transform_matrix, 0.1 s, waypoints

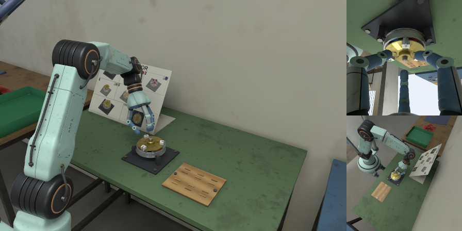R 422 -24 951, -26 -47 -84, 51 -81 29, 47, tips 0 -35 147, 26 16 147, -25 14 147. Base. Camera -375 -585 1523, 78 43 -47, 49 -87 2
matrix: 0.816 0.513 -0.265 0.422 0.354 -0.807 -0.474 -0.024 -0.457 0.293 -0.840 0.951; gripper: 0.047; thumb: 0.000 -0.035 0.147; index: 0.026 0.016 0.147; middle: -0.025 0.014 0.147
base: 0.000 0.000 0.000

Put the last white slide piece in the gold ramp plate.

matrix: 0.871 0.484 -0.089 0.397 0.420 -0.826 -0.377 -0.029 -0.255 0.291 -0.922 0.973; gripper: 0.088; thumb: 0.000 -0.053 0.146; index: 0.045 0.026 0.147; middle: -0.044 0.025 0.147
base: 0.000 -0.001 0.000
